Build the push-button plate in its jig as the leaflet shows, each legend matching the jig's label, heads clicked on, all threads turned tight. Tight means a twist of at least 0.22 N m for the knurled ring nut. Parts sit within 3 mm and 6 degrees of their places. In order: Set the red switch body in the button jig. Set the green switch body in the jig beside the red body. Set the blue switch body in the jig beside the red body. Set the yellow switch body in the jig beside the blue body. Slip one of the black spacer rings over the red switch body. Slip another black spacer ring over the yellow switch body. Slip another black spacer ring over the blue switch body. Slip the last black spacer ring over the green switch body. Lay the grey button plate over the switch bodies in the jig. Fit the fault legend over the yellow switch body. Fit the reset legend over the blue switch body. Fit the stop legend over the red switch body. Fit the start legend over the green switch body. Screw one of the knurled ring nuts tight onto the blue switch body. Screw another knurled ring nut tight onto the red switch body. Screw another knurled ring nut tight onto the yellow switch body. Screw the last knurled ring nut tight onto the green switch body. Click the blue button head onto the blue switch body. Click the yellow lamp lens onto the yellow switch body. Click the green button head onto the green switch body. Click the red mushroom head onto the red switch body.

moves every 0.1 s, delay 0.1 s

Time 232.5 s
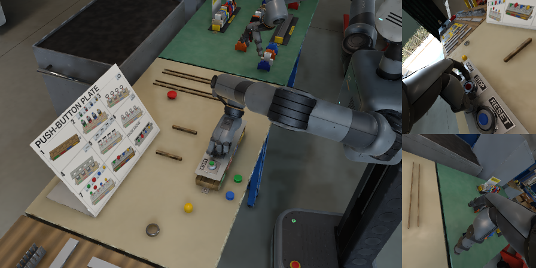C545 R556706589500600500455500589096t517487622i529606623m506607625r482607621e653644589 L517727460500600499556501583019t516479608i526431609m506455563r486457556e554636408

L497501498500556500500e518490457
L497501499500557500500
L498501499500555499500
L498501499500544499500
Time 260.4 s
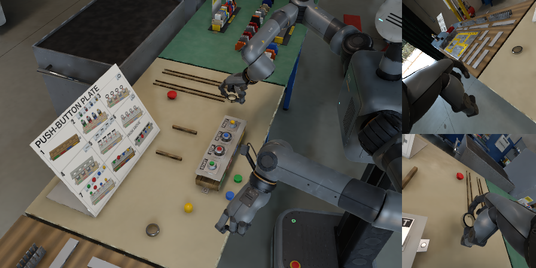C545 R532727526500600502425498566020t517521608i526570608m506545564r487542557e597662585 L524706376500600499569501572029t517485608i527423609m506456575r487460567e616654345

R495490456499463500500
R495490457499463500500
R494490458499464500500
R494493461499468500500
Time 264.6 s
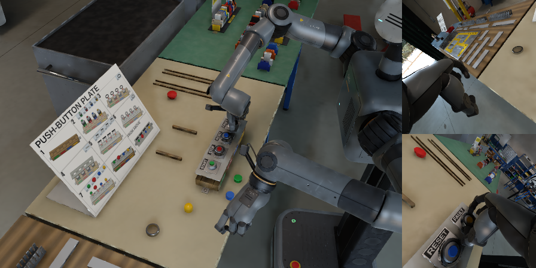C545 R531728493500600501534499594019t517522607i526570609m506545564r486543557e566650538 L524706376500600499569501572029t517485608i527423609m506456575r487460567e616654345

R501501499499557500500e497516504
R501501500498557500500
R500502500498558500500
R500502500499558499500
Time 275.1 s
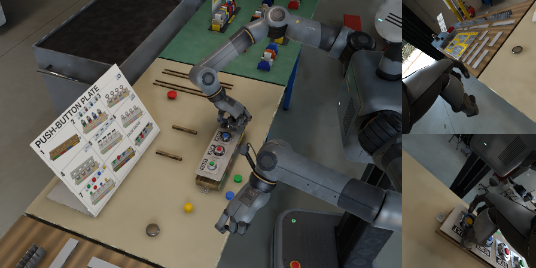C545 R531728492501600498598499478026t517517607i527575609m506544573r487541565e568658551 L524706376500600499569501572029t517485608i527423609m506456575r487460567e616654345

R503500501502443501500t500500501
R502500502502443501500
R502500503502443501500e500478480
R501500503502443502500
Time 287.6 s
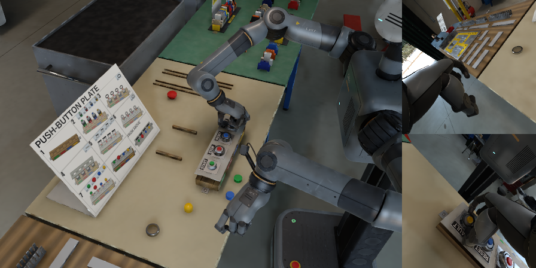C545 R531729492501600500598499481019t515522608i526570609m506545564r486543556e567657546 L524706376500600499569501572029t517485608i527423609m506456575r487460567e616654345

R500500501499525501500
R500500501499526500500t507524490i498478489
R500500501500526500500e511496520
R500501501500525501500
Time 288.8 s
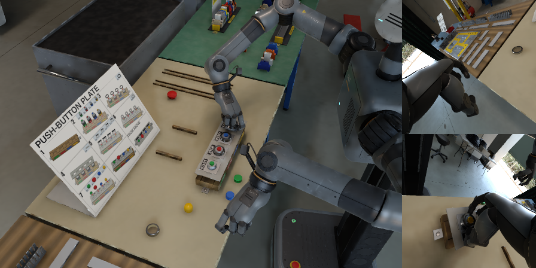C545 R530729492501600498539498408019t512522608i526570609m506545564r486543556e579654568 L524706376500600499569501572029t517485608i527423609m506456575r487460567e616654345

hold
hold
hold
R501500500500505501500
R501500500501510501500
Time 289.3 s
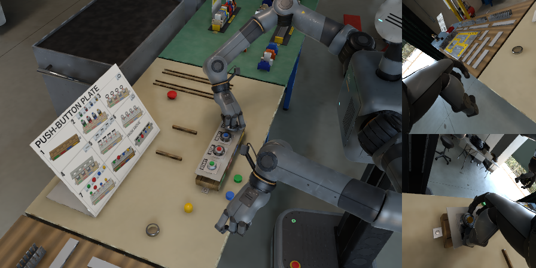C545 R530729492501600498544498410019t513522608i526570609m506545564r486543556e578655567 L524706376500600499569501572029t517485608i527423609m506456575r487460567e616654345

R501500500501510501500
R500500500500507500500
R500500500500504500500t512524489
hold
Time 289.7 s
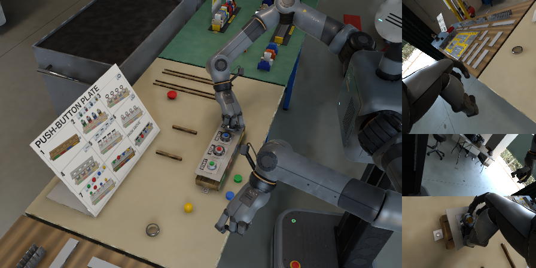C545 R530729492500600499534499406019t513522608i526570609m506545564r486543556e580654568 L524706376500600499569501572029t517485608i527423609m506456575r487460567e616654345

hold
hold
hold
Rt507513496i499488495 L493503502500497500500t500503502i500497502
R500499500t500499500i500499500 L483508505500494500500
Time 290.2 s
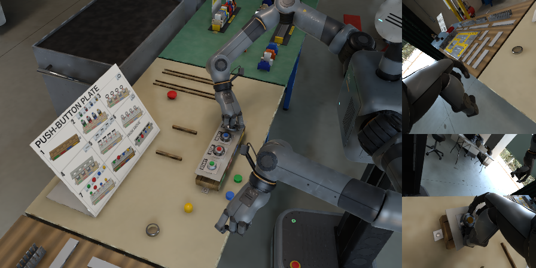C545 R530729492500600499534499406019t513522608i526570609m506545564r486543556e580654569 L524706376499600499569501573029t517485608i527423609m506456575r487460567e616654345

R500498500i500501500 L471514509500489500500t500502502i500497502
R500497500t500498500i500502500 L462518511500485500500
R500495500t500498500i500502500 L454522513499483500500
R501494501t500497500i500503500 L450524515499481501500
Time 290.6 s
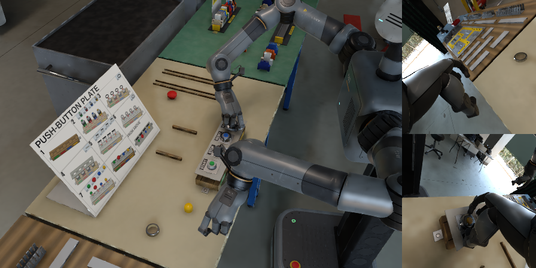C545 R530728492500600499533499405022t512520608i526571609m506545564r486543556e580654569 L510713380500600500554500584033t517488610i527420611m506456575r487460567e599644350

R502495506500495500500t502495500i500506500m500499504r500499504 L448525516500480501500e433492547
R503496512500488500500t504496500m500499507r500497506 L448524516500481501500
R505496521500479500500t504498499m500498507r500498507 L447523516499481501500
R508494529501471500500m500500506r500499506 L448524516499481501500
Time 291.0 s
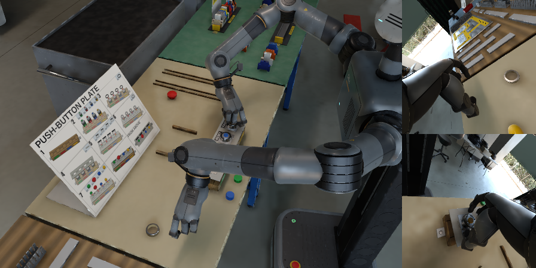C545 R531726496500600499544499410028t515516608i527577609m506544569r487541561e581653569 L488724387501600499528501596033t517488610i527420611m506456575r487460567e570641369

R510493534501465500500m500500505r500500504 L452524515500483501500
R511492538501462500500t501500500m500501503r500500503 L460522513500485501500
R511492539501460500500e499492496 L474517509500490501500
R511491539501460500500 L487511505500495502500
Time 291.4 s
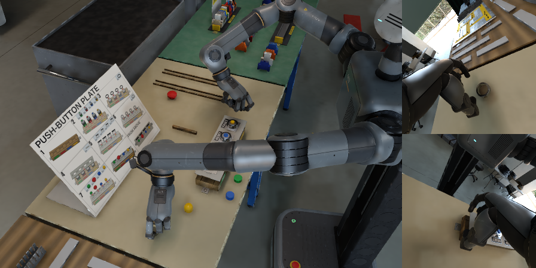C545 R535723511500600499583500444029t517516608i527577609m506543574r487540566e581653569 L469734393501600499504501600033t517488610i527420611m506456575r487460567e551655392

R512491539502460500500m500500501 L495506500500498502500
R512491539502460500500
R512491540502460499500 L500501499500500500500
R511492540502460499500
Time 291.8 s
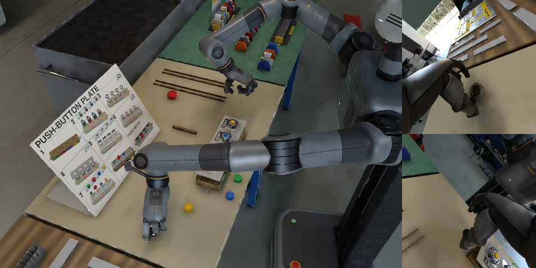C545 R540719528499600499600501500029t517515608i527577609m506544575r487540566e583649570 L467737393500600499500501600033t517488610i527420611m506456575r487460567e549661397

R511492540502460500500e517485510
R511491539501460500500e522477509
R512491540501460500500e528476511 L501499500
R512491540502460500500
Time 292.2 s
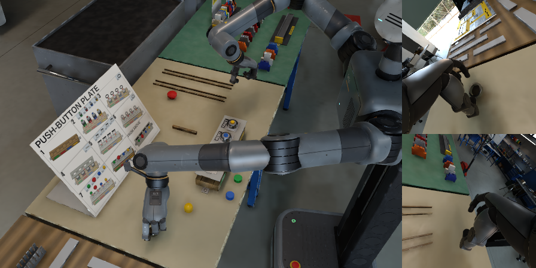C545 R544715545500600499583500555029t517515608i527577609m506544575r487540566e590642574 L467737393500600499500501600033t517488610i527420611m506456575r487460567e549661397

R511491540502460500500
R511491540501460500500
R511491541501460500500
R511491540501460500500
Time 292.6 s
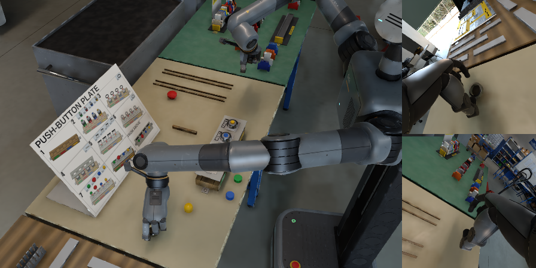C545 R549712562500600500538500592029t517515608i527577609m506544575r487540566e607638582 L467737393500600499500501600033t517488610i527420611m506456575r487460567e549661397

R512492540501460500500
R512492539501461500500
R511492536501464500500
R509493531501470500500
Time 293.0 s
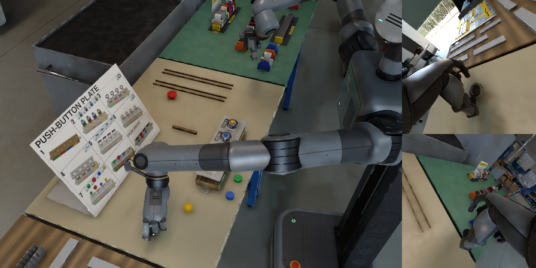C545 R554708579500600500481500598029t517515608i527577609m506544575r487540566e635644591 L467737393500600499500501600033t517488610i527420611m506456575r487460567e549661397

R507495524501480500500
R504496516501489500500
R502498508
hold
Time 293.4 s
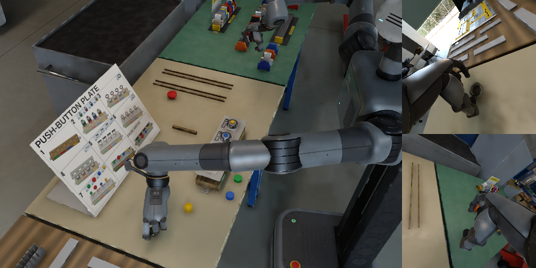C545 R556706588500600500456500590029t517515608i527577609m506544575r487540566e653652591 L467737393500600499500501600033t517488610i527420611m506456575r487460567e549661397

R500500500
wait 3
R500500500
L499500499
hold
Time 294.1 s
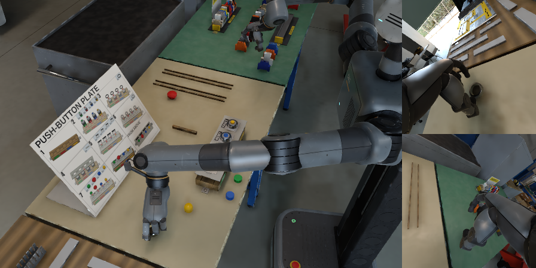C545 R556706588500600500456500590029t517515608i527577609m506544575r487540566e654653591 L467737393500600499500501600033t517488610i527420611m506456575r487460567e549661397

L500500500
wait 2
L500505500
L500511501
L500513501
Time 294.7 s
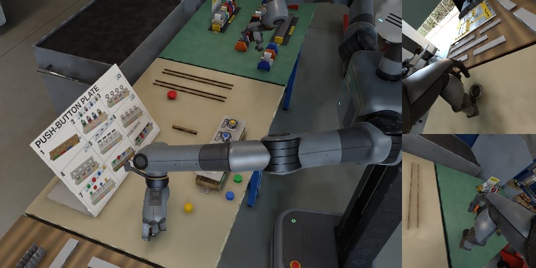C545 R556706588500600500456500590029t517515608i527577609m506544575r487540566e654653591 L466738393500600499500501600033t517488610i527420611m506456575r487460567e548662397

L499512501
L500510500
L500508500
L500504500
